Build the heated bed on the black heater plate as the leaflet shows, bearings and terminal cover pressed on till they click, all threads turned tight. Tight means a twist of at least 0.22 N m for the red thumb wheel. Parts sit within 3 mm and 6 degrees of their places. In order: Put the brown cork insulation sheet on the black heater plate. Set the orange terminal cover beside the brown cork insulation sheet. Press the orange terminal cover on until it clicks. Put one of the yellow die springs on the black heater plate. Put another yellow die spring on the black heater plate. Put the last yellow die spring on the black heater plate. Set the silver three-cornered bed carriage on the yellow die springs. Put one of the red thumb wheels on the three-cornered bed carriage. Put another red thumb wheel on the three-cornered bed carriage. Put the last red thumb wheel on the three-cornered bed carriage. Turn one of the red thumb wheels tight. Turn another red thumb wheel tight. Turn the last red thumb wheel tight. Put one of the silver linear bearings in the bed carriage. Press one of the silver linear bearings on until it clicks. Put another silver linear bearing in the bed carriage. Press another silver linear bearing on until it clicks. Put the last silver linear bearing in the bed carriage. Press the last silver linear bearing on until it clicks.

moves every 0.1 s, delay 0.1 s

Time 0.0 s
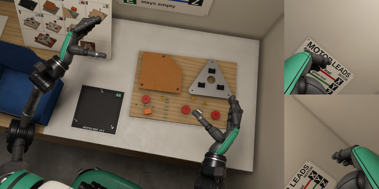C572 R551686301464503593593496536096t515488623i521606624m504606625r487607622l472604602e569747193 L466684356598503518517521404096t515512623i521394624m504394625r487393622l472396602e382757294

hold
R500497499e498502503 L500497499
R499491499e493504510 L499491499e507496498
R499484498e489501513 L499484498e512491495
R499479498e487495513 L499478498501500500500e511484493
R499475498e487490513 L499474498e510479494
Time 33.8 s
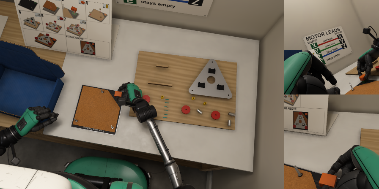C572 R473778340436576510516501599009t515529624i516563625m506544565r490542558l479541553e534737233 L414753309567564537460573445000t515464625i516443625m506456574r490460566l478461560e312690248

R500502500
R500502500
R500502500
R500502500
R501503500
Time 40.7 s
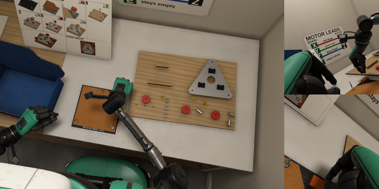C572 R476772340497600503521498598000t514537623i516556624m506543573r490539563l479539558e524738249 L414753309567564536460573445000t515464625i516443625m506456574r490460566l478461560e312690248

R526493494506511511500
R526499496507512512500r500501501
R529501496507513512500r500501501
R532501494507513512500r500500501
R534500493507512512500
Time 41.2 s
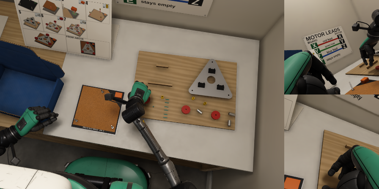C572 R491769338479596517543493590011t515529624i515565625m506543574r490540565l479539559e533737236 L414753309567564537460573445000t515464625i516443625m506456574r490460566l478461560e312690248

R534500493508512512500
R535501494508512511500
R533502494507513511500
R531502494507513512500
R528502494507512512500e499498476
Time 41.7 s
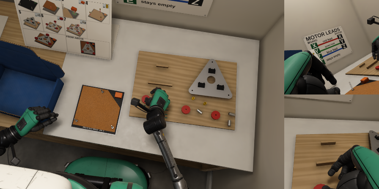C572 R508769335465586536563494577011t515529624i515565625m506543574r490540566l479539559e538734220 L414753309567564537460573445000t515464625i516443625m506456574r490460566l478461560e312690248

R527503494507512511500e496499478
R532507493507513511500e493500478
R535511493507512511500
R524509495504507507500
hold
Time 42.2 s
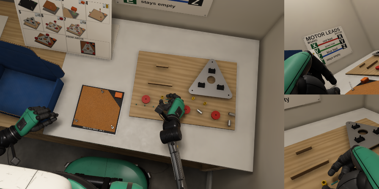C572 R524772333458573554579500561011t515529624i515565625m506543574r490540566l479539559e536733207 L414753309567564537460573445000t515464625i516443625m506456574r490460566l478461560e312690248

R501500501500501500500
hold
R499500501
R494504506
R490509511
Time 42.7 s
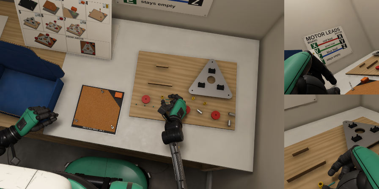C572 R525772333458572555580500560011t515529624i515565625m506543574r490540566l479539559e535734207 L414753309567564537460573445000t515464625i516443625m506456574r490460566l478461560e312690248

R491512511
R494511508
R497510504
R499509500
R500506499
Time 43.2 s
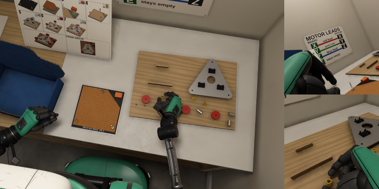C572 R521778337458572555580500560011t515529624i515565625m506543574r490540566l479539559e531738211 L414753309567564537460573445000t515464625i516443625m506456574r490460566l478461560e312690248

R500504500
hold
R500500500
Rt500502500i500498500
Rt500504500i500495500
hold
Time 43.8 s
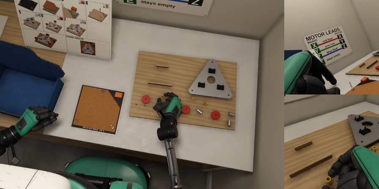C572 R521779337458572555580500560008t515530624i515563625m506543574r490540566l479539559e530738211 L414753309567564537460573445000t515464625i516443625m506456574r490460566l478461560e312690248

Rt500503500i501495500
Rt500503500i501495500
Rt500503500i501495500
Rt499503500i500495500
Rt500502500i500497499
